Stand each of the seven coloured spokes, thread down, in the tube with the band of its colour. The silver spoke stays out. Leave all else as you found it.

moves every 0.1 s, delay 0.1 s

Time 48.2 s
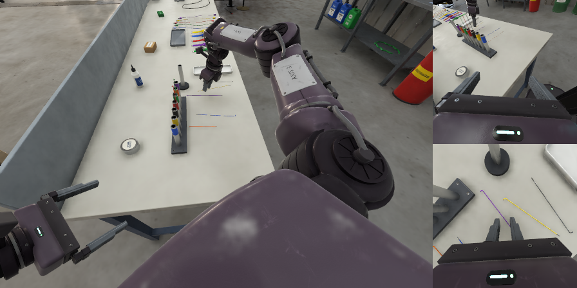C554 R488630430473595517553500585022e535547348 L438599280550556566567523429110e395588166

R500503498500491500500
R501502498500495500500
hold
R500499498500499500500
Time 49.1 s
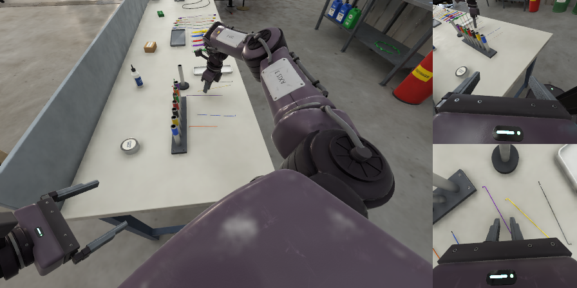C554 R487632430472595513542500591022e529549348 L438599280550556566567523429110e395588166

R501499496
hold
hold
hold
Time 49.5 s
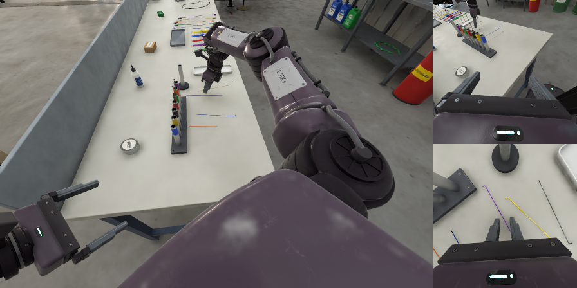C554 R487632430472595513543500590022e530549348 L438599280550556566567523429110e395588166

R500505498
R501511498
R501512498
R500509498
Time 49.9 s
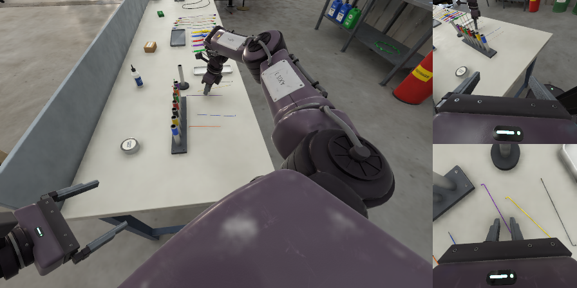C554 R487636430472595513542500591022e529552348 L438599280550556566567523429110e395588166

R501507497
R501505498
hold
hold
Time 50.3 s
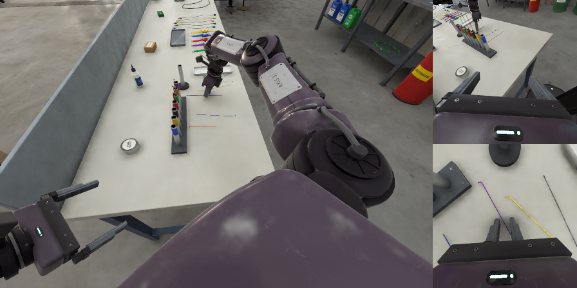C554 R487638430472595513543500591022e529553348 L438598280550556566567523429110e395588166

hold
R501501494
R501500490
R502500487
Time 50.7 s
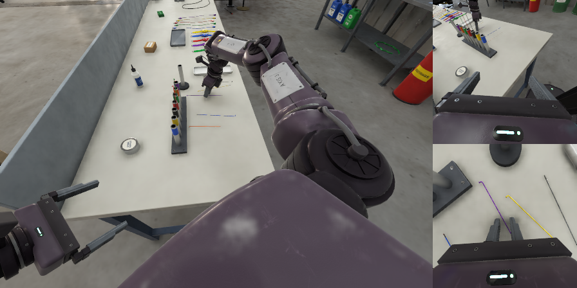C554 R488638429472595513543500590021e530553348 L438599280550556566567523429110e395588166

R501500485
R500500481
R497500478
R494499479
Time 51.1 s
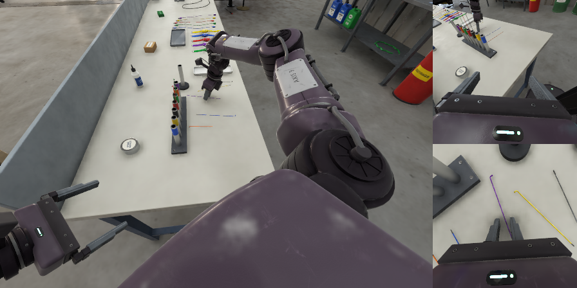C554 R487638423472595513543500590021e539550348 L439599280550556566567523429110e395588166

R492499482
R491499488
R491499493
R489499500
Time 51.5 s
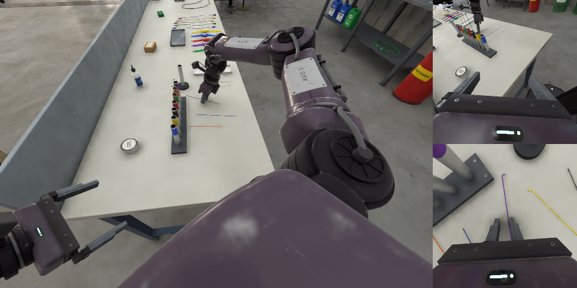C554 R484638418472595513543500590022e544549348 L438599280550556566567523429110e395588166

R487499507
R485500511
R484500511
R487500508
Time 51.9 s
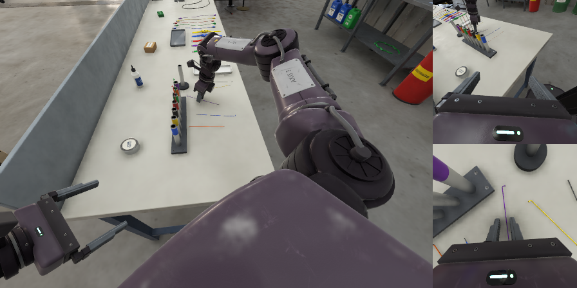C554 R478638421472595513543501591022e535550349 L438599280550556566567523429110e395588166

R491500505
R495500503
R496500501
hold
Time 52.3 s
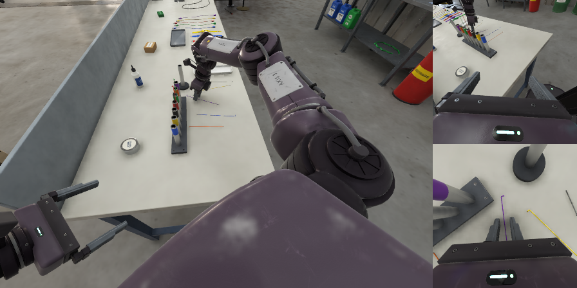C554 R474638424472595513543500590022e527552348 L438599280550556566567523429110e395588166

hold
hold
R500501499501500500478
hold
hold
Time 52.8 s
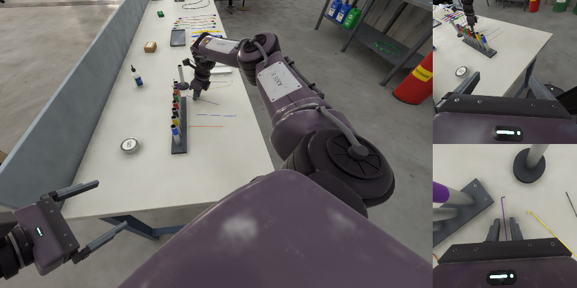C554 R474638424472595513543500590022e526552348 L438599280550556566567523429110e395588166

hold
hold
hold
hold
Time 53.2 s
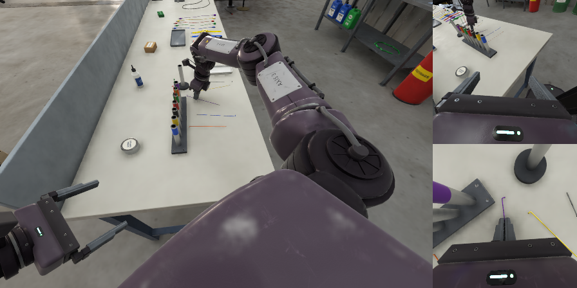C554 R474638424472595513542500591001e526552348 L438599280550556566567523429110e395588166

hold
hold
R502487499500500503500
R502472498501499506500
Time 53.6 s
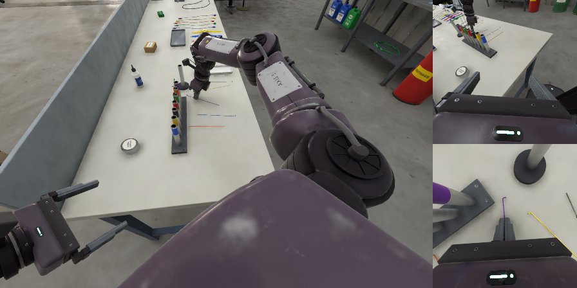C554 R474638424472595513542500591001e527552348 L438599280550556566567523429110e395588166

R501462497502497511500
R500460495502496515500
R500465496502496514500
R499474497502497511500
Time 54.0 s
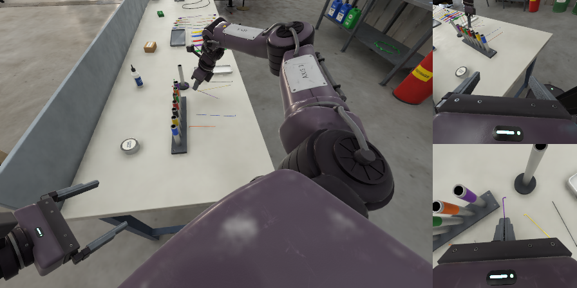C554 R474622423455588515538504592001e541546348 L439598280550556566567523429110e395588166

R498486497501498506500
hold
hold
hold
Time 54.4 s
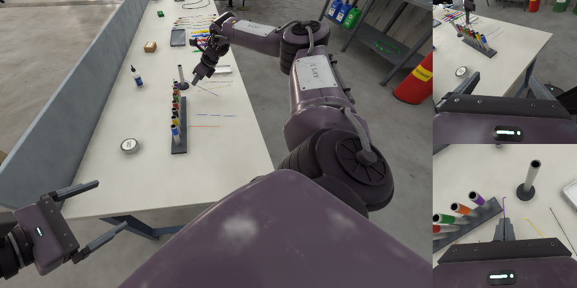C554 R473617423448584514535506593001e548545347 L438599280550556566567523429110e395588166

R500490497501499505500
R499479497502498510500
R499471496503497514500
R496466494503495517500
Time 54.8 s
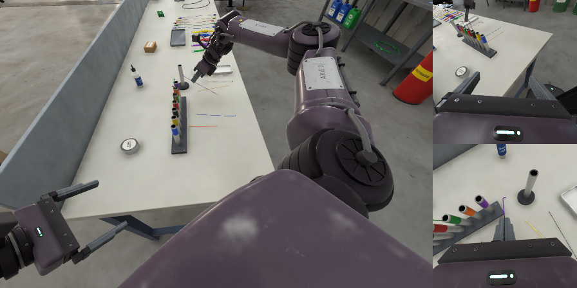C554 R473611422439578515533507594001e553546346 L438599280550556566567523429110e395588166

R495466494503495518500
R494467494503495518500
R494469494503495518500
R494470494503495518500
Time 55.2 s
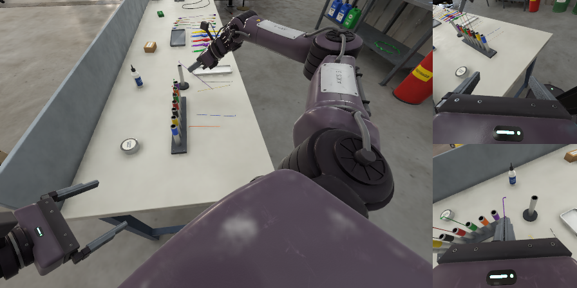C554 R470597420420558513523510597001e563548343 L438599280550556566567523429110e395588166

R494472494503495518500
R492473494503495518500
R491476494503496518500
R491478493503496518500
